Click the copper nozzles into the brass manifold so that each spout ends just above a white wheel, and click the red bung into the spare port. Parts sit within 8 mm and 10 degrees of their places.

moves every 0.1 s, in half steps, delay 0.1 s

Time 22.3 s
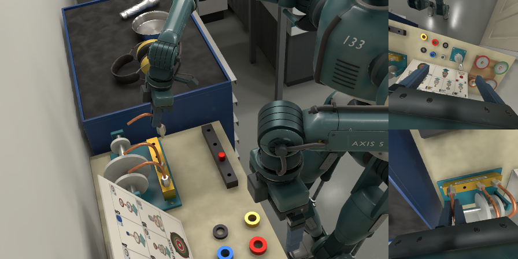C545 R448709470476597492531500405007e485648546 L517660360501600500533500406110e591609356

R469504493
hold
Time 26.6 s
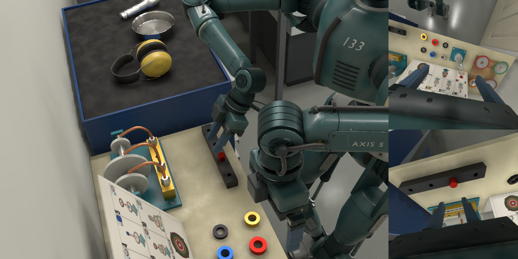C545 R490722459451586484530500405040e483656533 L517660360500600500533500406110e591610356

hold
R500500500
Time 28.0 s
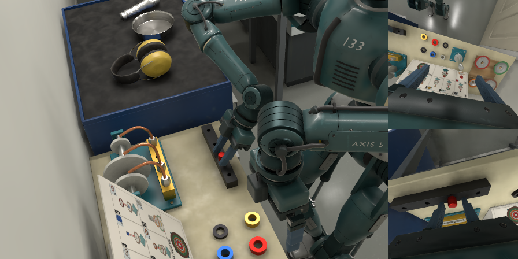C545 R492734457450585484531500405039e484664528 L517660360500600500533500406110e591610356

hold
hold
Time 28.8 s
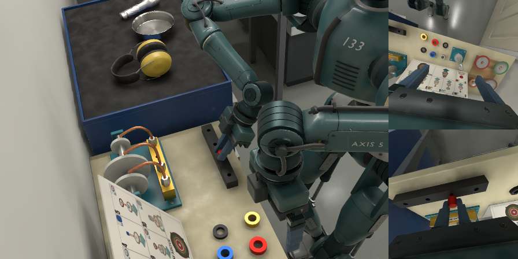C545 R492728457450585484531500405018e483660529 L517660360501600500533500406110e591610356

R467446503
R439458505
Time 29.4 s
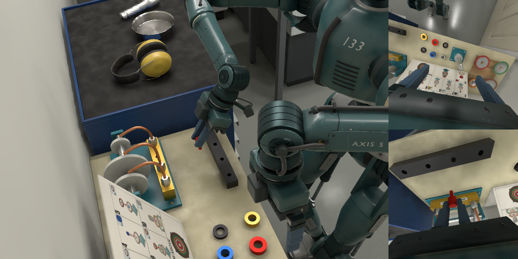C545 R472718459450585484531500405018e484653540 L517660360500600500533500406110e591610356

R407500502500500502500
R413498495
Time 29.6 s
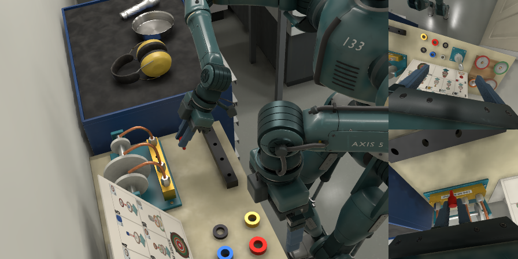C545 R464718460450585484531500405018e484653541 L517660360500600500533500406110e591610356

R431500488
R449500489
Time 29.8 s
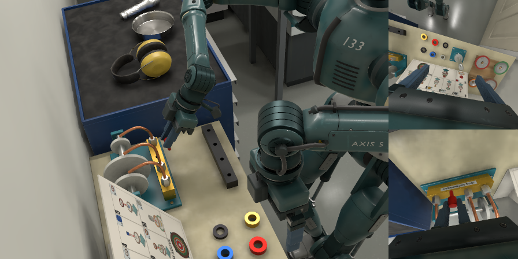C545 R454717459449585484530500405018e484653541 L517660360500600500533500406110e591610356

R473500494
hold
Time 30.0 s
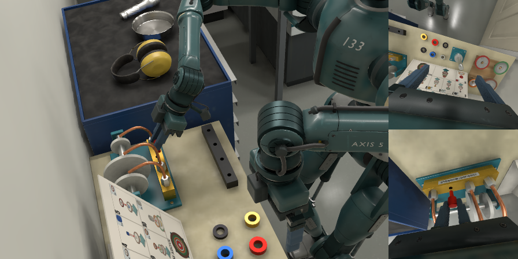C545 R447717458449585484530500405018e484653539 L517660360500600500533500406110e591610356

hold
hold
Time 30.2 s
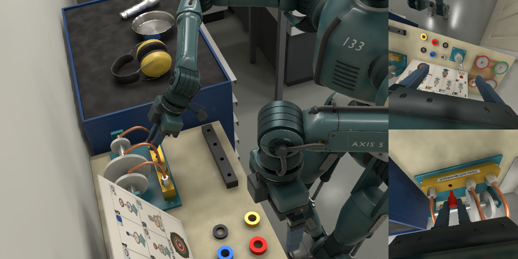C545 R447717458449585484531500405018e484653539 L517660360500600500533500406110e591610356

hold
hold
R502514500
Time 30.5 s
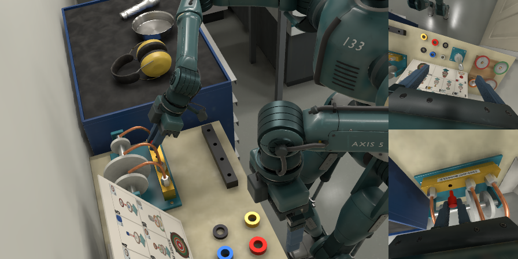C545 R447717458449584484531500405018e484653539 L517660360501600500533500406110e591610356

R502526500
R500526500
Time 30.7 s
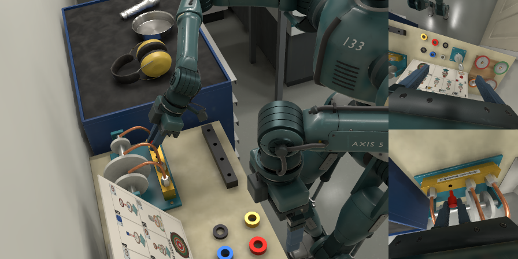C545 R447720458449585484531500405018e484655539 L517660360500600500533500406110e591610356

R500518500
R500518500
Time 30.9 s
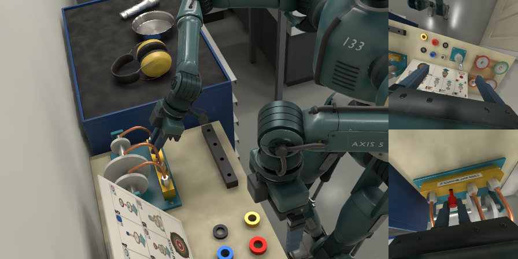C545 R447722458449585484531500405018e484656539 L517660360501600500533500406110e591610356

R500520500
R500522500
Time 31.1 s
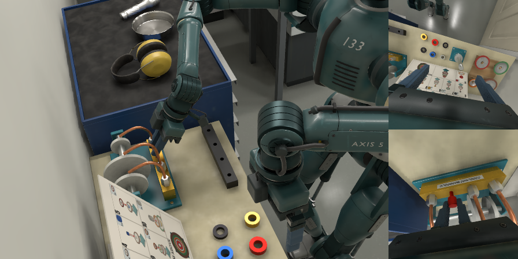C545 R447724458449584484530500405018e484657538 L517660360500600500533500406110e591610356

R500530500
R500534500
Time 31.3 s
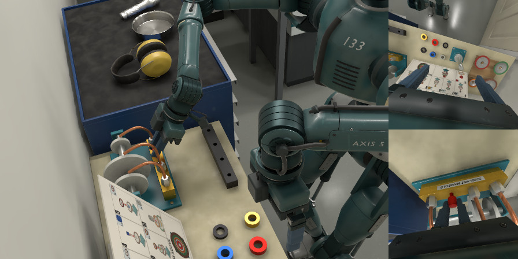C545 R447725458449584484530500405018e484657538 L517660360500600500533500406110e591610356

R502536500
R502536500
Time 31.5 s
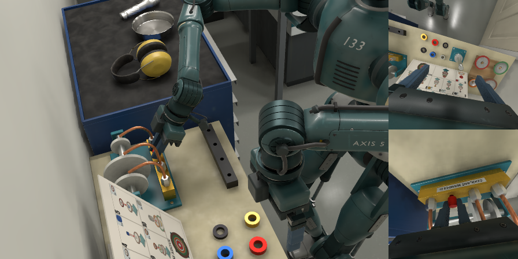C545 R447726457448584483530500405018e484658538 L517660360500600500533500406110e591610356

R502522500
R502508500
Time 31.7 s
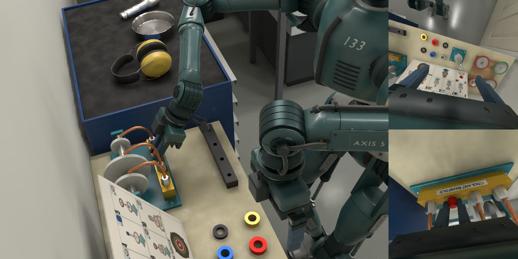C545 R447728457448584483530500405018e484659538 L517660360500600500533500406110e591610356

R502498500e499486496
R502496500e499486496
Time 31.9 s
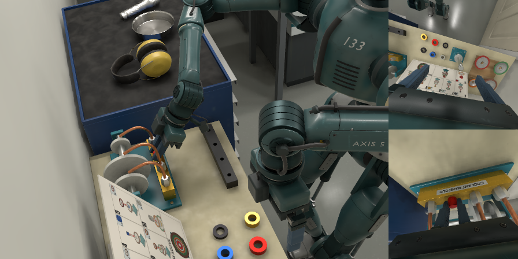C545 R447728457448584483530500405018e484659538 L517660360500600500533500406110e591610356

R502494500e500496500
hold
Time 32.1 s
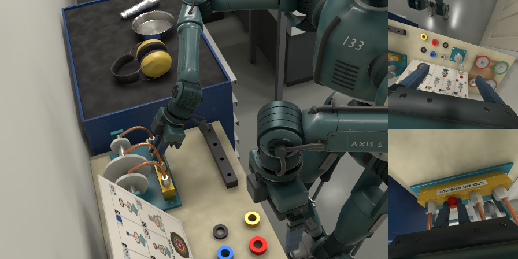C545 R447728458449584484530500405018e484657538 L516660360501600500533500406110e591610356

hold
R502494500500500500514
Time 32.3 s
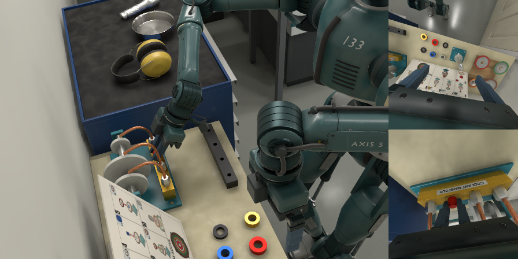C545 R447728458449584483530500405018e484658538 L516660360501600500533500406110e591610356

hold
hold
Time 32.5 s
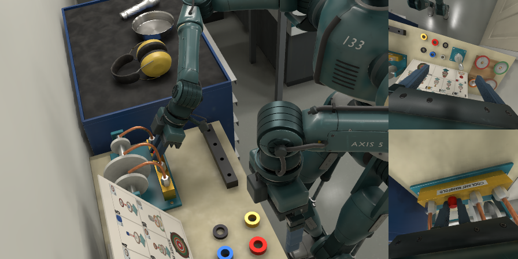C545 R447728458449584483530500405019e484658538 L516660360501600500533500406110e591610356

hold
R502498500
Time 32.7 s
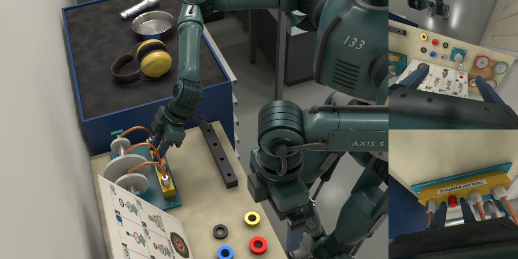C545 R447727458449584483530500405032e484658538 L517660360500600500533500406110e591609356

R516484504
R531468509
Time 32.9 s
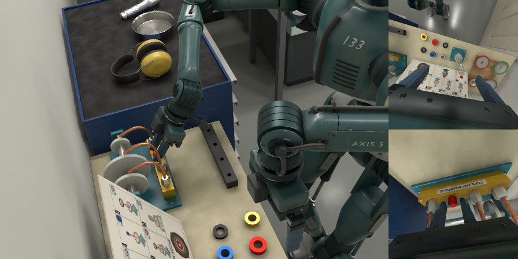C545 R448727458449584484530500405032e484657538 L517660360501600500533500406110e591610356

R544452514
R555442519500500498528
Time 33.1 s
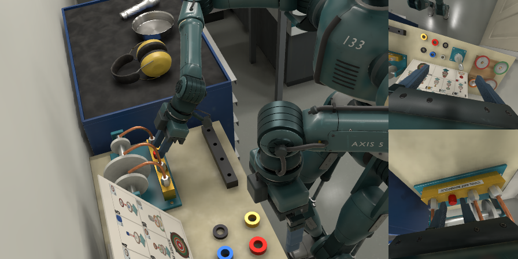C545 R451723459449584483531500405032e484656540 L517660360501600500533500406110e591610356

R559440519
R556442517
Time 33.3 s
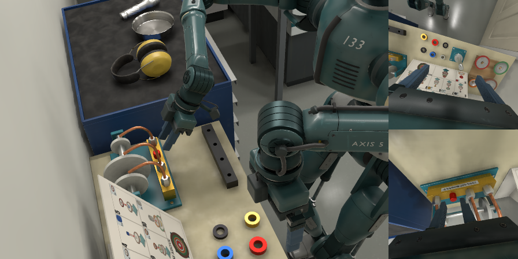C545 R459715461449585483531500405039e485651544 L517660360501600500533500406110e591610356

R544454514
R533468509
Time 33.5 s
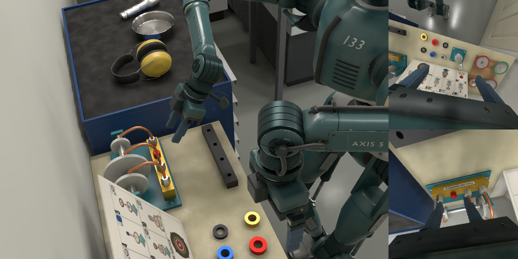C545 R465709463449585483531500405057e486648546 L517660360501600500533500406110e591610356

R517482506
hold
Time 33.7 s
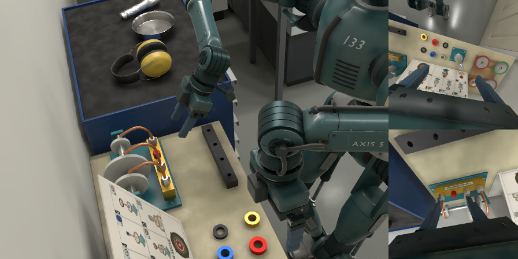C545 R467706464449585483531500405060e486647547 L517660360501600500533500406110e591610356

hold
hold
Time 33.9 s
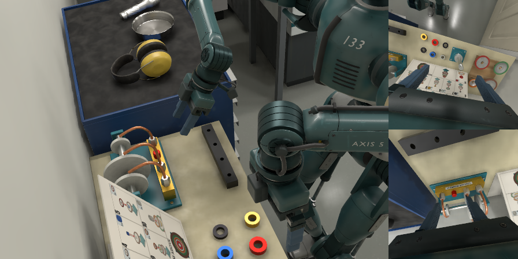C545 R468706464449585484531500405060e486647547 L517660360501600500533500406110e591610356

hold
hold
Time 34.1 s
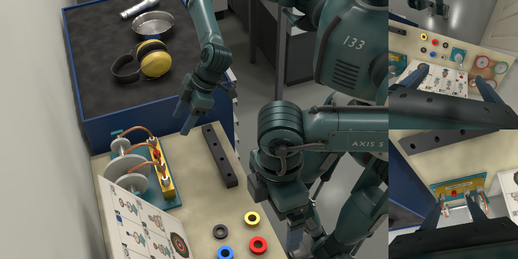C545 R468706464450585484531500405060e486647547 L517660360501600500533500406110e591610356

hold
hold
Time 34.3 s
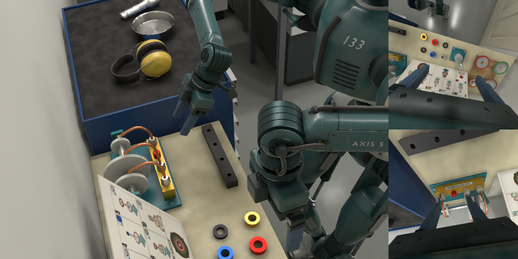C545 R468706464450585484531500405060e486647547 L517660360501600500533500406110e591610356

hold
hold
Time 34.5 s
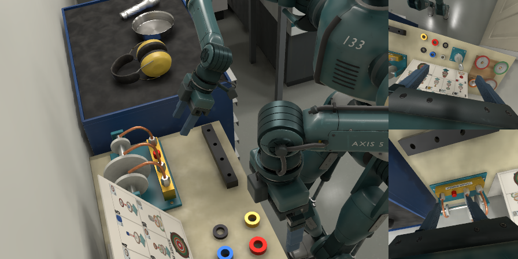C545 R468706464450585484531500405060e486647547 L517660360501600500533500406110e591610356

done
